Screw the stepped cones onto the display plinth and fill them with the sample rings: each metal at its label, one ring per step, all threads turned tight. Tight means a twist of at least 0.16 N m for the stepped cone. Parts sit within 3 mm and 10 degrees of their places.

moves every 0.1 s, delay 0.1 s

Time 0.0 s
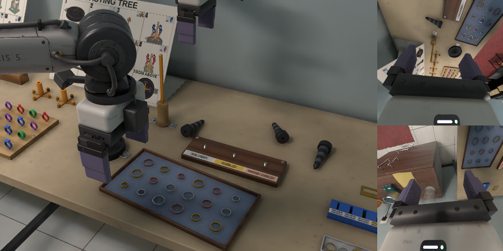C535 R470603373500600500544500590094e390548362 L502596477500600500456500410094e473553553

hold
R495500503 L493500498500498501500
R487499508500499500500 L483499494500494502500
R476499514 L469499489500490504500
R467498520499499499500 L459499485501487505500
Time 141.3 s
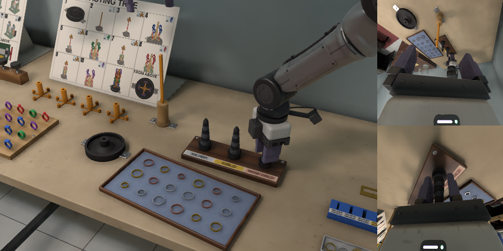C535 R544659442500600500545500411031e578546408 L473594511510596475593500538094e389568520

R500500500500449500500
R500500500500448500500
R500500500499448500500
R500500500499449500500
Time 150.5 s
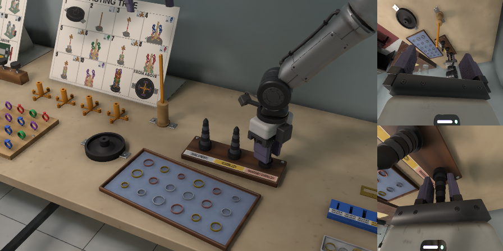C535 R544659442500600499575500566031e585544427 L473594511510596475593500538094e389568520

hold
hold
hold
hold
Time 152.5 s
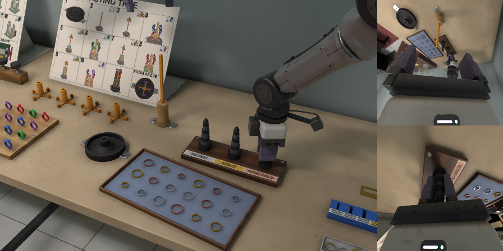C535 R543659442500600500491500400020e574548402 L473594511510596475593500538094e389568520

R501500499500552500500
R501500498500552500500
R501500498500552500500
R501500498499551500500e472509479
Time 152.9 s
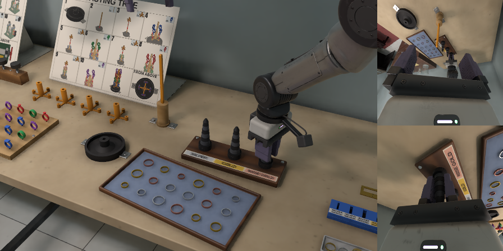C535 R544659443500600500417500445020e564551392 L473594511510596475593500538094e389568520

R500500498499551500500
R500500498500552500500
R500500498500552500500
R499500498499551500500
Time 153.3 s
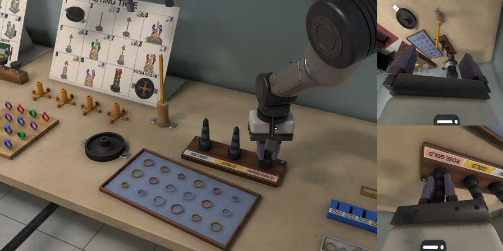C535 R544659443500600500402500520020e549556384 L473594511510596475593500538094e389568520

R499500498499552500500
R499500498500552500500
R499500498500552500500
R498500498500549500500
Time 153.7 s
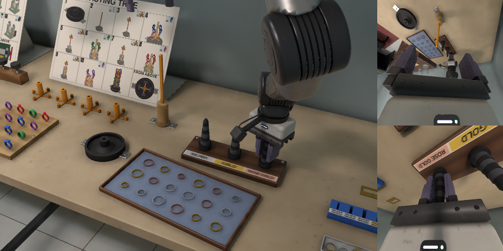C535 R544659443500600500437500578020e535560381 L473594511510596475593500538094e389568520

R498500498499532500500
hold
hold
hold
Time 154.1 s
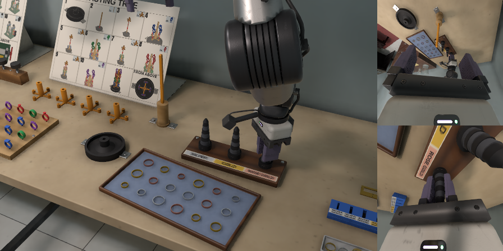C535 R544659442500600500472500596020e522563381 L473594511510596475593500538094e389568520

R500500499500500500500
hold
hold
hold
R500500499500499500511
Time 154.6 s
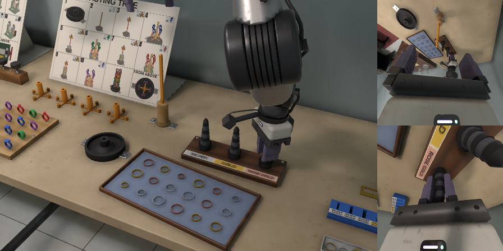C535 R544659442500600500473500596020e522563381 L473594511510596475593500538094e389568520

hold
hold
hold
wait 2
R498500502500492500500
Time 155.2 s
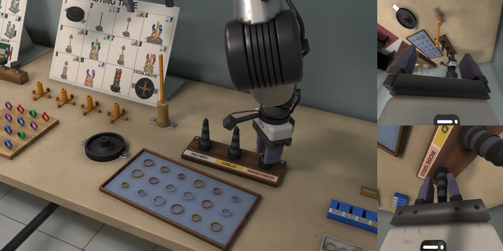C535 R544659442500600500472500596031e522563381 L473594511510596475593500538094e389568520

R498500501500473500500
R499500501500455500500
R500500500500448500500
R500500500500448500500
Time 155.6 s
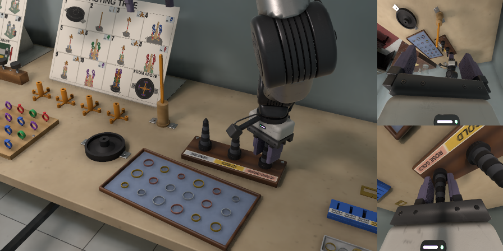C535 R544659442501600500424500565031e536559381 L473594511510596475593500538094e389568520

R500500500499449501500
R500500500499448501500
R501500500500448501500
R500500500500449501500
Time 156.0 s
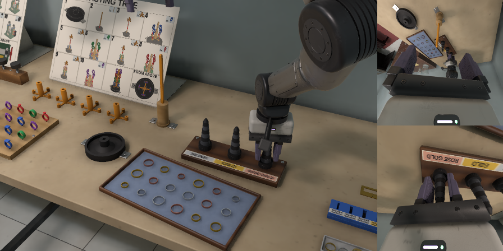C535 R544659442500600500400500492031e554554386 L473594511510596475593500538094e389568520

R500499500500449500500
R500499500500449500500
R500500500500449501500
R500500501500448501500
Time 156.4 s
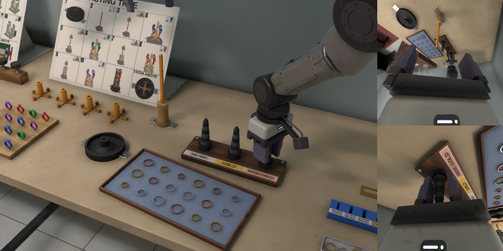C535 R544659442500600500428500431031e564551392 L473594511510596475593500538094e389568520

R500500500500448500500
R500500500500449500500
R500500500499448500500
R500500500499448500500
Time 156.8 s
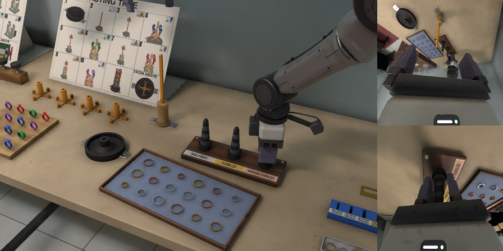C535 R544659442501600500509500400031e574548403 L473594511510596475593500538094e389568520

R500500500500449501500
R500500500500449501500
R501500500500448500500
R500500500500448500500
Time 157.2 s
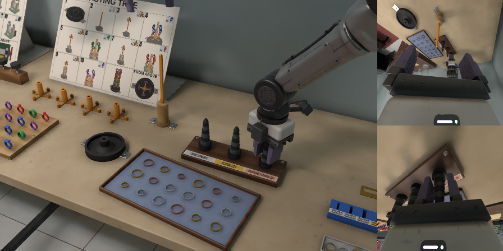C535 R544659442500600500577500436031e580546412 L473594511510596475593500538094e389568520

R500500500499449500500
R500499500499449500500
R500499500500448501500
R500500500500448501500
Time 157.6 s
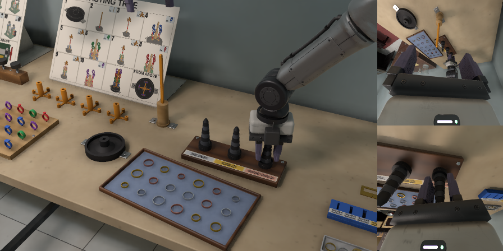C535 R544659442500600500600500509031e583545420 L473594511510596475593500538094e389568520

R500501500500448500500
R499500501500455500500
R500500500499475500500
R500500500
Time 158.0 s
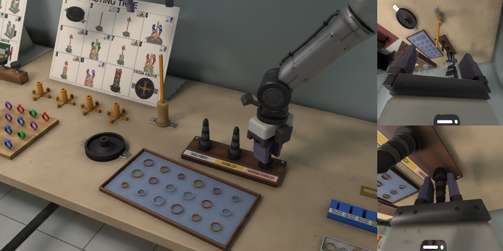C535 R544659442500600500577500564031e585544426 L473594511510596475593500538094e389568520

R500500500500499500500
hold
hold
R500500500500501500469
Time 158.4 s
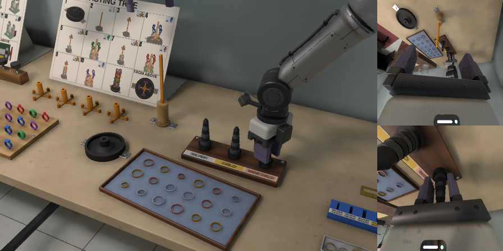C535 R544659442500600500575500566031e585544427 L473594511510596475593500538094e389568520

hold
hold
hold
hold
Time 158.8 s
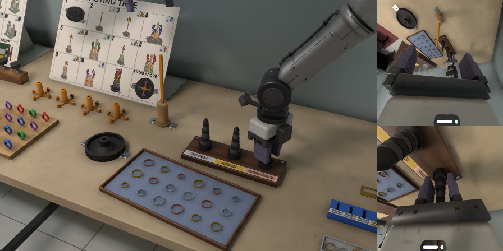C535 R544659442500600500576500565022e585544427 L473594511510596475593500538094e389568520

hold
hold
hold
R500500499500506500500
R499500499500527500500
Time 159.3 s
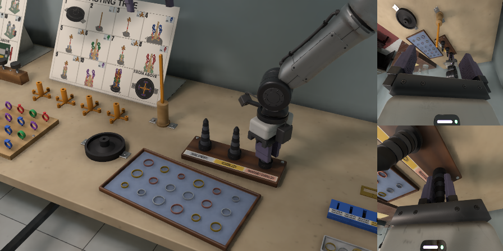C535 R544659442500600500576500565020e585544427 L473594511510596475593500538094e389568520

R499500499500546500500
R500500499500553500500
R500500499500554500500
R500500500500555500500
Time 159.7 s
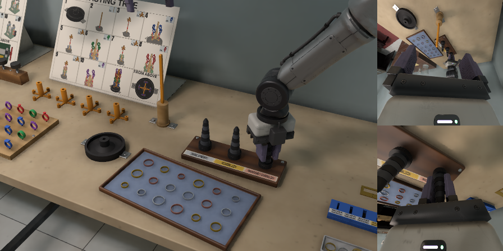C535 R544659442500600500600500503020e582545419 L473594511510596475593500538094e389568520

R500500500500555500500
R500500500500554500500e490504477
R500500499500554499500
R500500499500554499500
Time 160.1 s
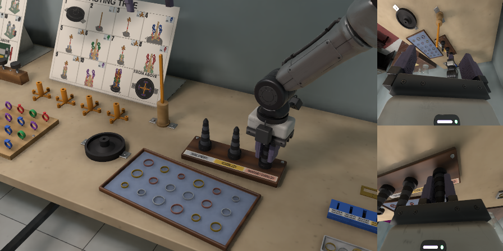C535 R544659442500600500577500436020e580546412 L473594511510596475593500538094e389568520

R501500499500554500500
R501500499500554499500
R501500499500554499500
R501500499500554500500
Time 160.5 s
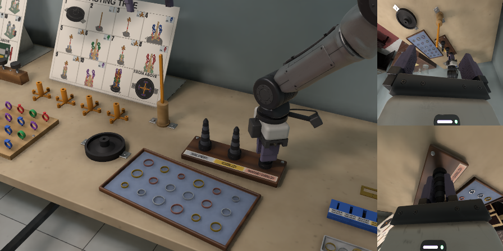C535 R544659442500600500495500400020e572549401 L473594511510596475593500538094e389568520

R501500499500554500500
R500500499500554499500
R500500498500555499500
R500500498500554500500
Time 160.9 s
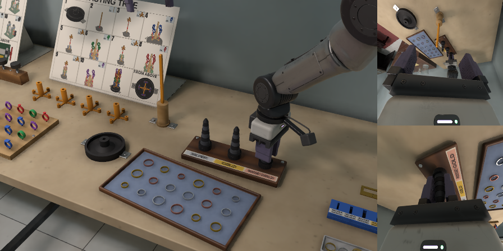C535 R544659443500600500430500428020e566551394 L473594511510596475593500538094e389568520

R500500498500554500500
R500500498500554499500e463511479
R500500498500554500500
R499500498500554500500
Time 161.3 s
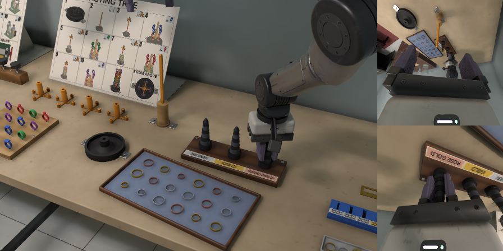C535 R544659443500600500401500514020e549556384 L473594511510596475593500538094e389568520

R499500498500551500500
R499500498500543500500
R499500498499536500500
R499500499499533500500
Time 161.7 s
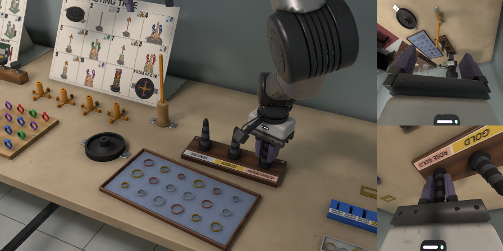C535 R544659442500600500433500574021e533560381 L473594511510596475593500538094e389568520

R500500500500533499500
R501500501500534499500
R501501500500529500500
R501501500500516500500
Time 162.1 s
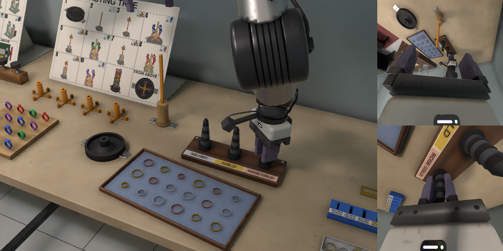C535 R543659442500600500470500596021e522563381 L473594511510596475593500538094e389568520

hold
hold
R501500499
hold
hold
